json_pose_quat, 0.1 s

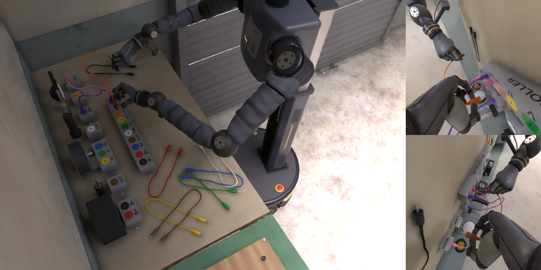R 650 -263 104, 92 -18 -36, 20 98 2, 2, tips 18 34 106, 19 56 108, 7 46 62, -10 43 56, -22 42 51. L 672 -42 111, 93 -6 -36, 6 100 0, 1, tips 18 -34 106, 20 -56 108, 6 -45 63, -10 -42 56, -22 -41 51. Base. Camera 567 949 1214, -15 -55 -82, -96 27 0
{"right": {"position": [0.650, -0.263, 0.104], "rotation": [0.565, 0.090, 0.819, -0.048], "gripper": 0.002, "thumb": [0.018, 0.034, 0.106], "index": [0.019, 0.056, 0.108], "middle": [0.007, 0.046, 0.062], "ring": [-0.010, 0.043, 0.056], "little": [-0.022, 0.042, 0.051]}, "left": {"position": [0.672, -0.042, 0.111], "rotation": [0.566, 0.026, 0.824, -0.018], "gripper": 0.001, "thumb": [0.018, -0.034, 0.106], "index": [0.020, -0.056, 0.108], "middle": [0.006, -0.045, 0.063], "ring": [-0.010, -0.042, 0.056], "little": [-0.022, -0.041, 0.051]}, "base": [0.000, 0.000, 0.000]}

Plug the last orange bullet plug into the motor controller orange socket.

{"right": {"gripper": 0.000, "thumb": [0.019, 0.041, 0.103], "index": [0.020, 0.049, 0.104], "little": [-0.021, 0.042, 0.051]}, "left": {"position": [0.672, -0.042, 0.108], "rotation": [0.565, 0.025, 0.824, -0.019], "gripper": 0.000, "thumb": [0.019, -0.041, 0.102], "index": [0.021, -0.046, 0.103], "ring": [-0.010, -0.042, 0.057], "little": [-0.021, -0.041, 0.052]}}
